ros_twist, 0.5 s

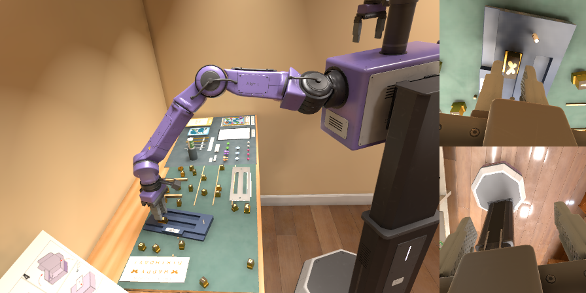R 376 -195 498, 0 0 -100, 0 -100 0, 94. L 165 764 67, 0 0 -100, 83 -56 0, 24. Base. Camera -594 673 729, 85 -17 -50, -26 -96 -11

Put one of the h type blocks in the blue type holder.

right_twist: {linear: {x: 0.000, y: 0.000, z: 0.000}, angular: {x: 0.00, y: 0.00, z: 0.00}}
right_gripper: {position: 0.094}
left_twist: {linear: {x: 0.126, y: -0.013, z: 0.002}, angular: {x: -0.01, y: 0.01, z: -1.31}}
left_gripper: {position: 0.028}
cmd_vel: {linear: {x: 0.000, y: 0.000}, angular: {z: 0.000}}
